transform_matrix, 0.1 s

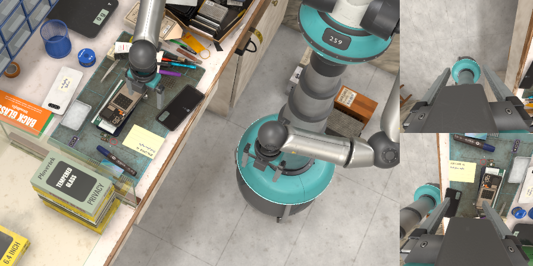R 295 -409 151, 0 0 -100, 0 -100 0, 80. L 337 -35 146, 0 0 -100, 0 -100 0, 80. Camera 994 47 1728, -39 -16 -91, -46 89 4
right matrix: 1.000 0.000 -0.001 0.295 0.000 -1.000 0.000 -0.409 -0.001 0.000 -1.000 0.151; gripper: 0.080
left matrix: 1.000 0.001 -0.002 0.337 0.001 -1.000 0.001 -0.035 -0.002 -0.001 -1.000 0.146; gripper: 0.080

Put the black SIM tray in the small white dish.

right matrix: 1.000 0.001 0.000 0.295 0.001 -1.000 -0.001 -0.409 0.000 0.001 -1.000 0.131
left matrix: 1.000 0.000 0.000 0.337 0.000 -1.000 0.000 -0.035 -0.001 0.000 -1.000 0.126
